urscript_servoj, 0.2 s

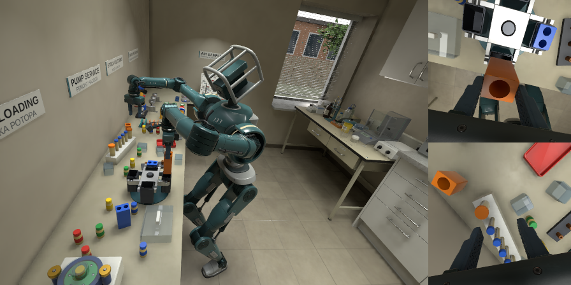R joints 122 70 -115 90 -79 95 -34, 449 -440 232, 0 1 -100, -79 62 0, 52. L joints 115 26 -97 116 -68 85 -109, 345 50 237, 0 1 -100, -28 -96 -1, 48. Torso joints 356. Base. Camera 534 849 762, -41 -78 -48, -91 39 14
servoj([2.1279, 1.2272, -2.0063, 1.5723, -1.3853, 1.6575, -0.5940]) # right
rq_move(135) # right
servoj([2.0004, 0.4498, -1.6978, 2.0169, -1.1898, 1.4755, -1.9001]) # left
rq_move(143) # left
set_torso([0.356])
set_base([0.000, 0.000, 0.0000])

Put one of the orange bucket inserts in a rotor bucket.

servoj([2.1336, 1.1911, -2.0549, 1.3921, -1.3846, 1.6469, -0.9023]) # right
servoj([2.0017, 0.4501, -1.6964, 2.0158, -1.1874, 1.4774, -1.9011]) # left
rq_move(154) # left
